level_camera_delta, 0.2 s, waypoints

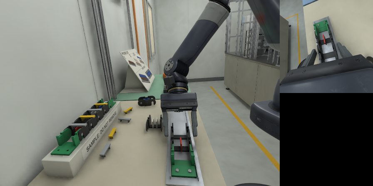R 93 266 419, -12 74 -66, -98 1 19, 72. Base. Camera 1179, -3 30 95, 99 11 0

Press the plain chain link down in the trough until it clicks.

R499500501500500500472
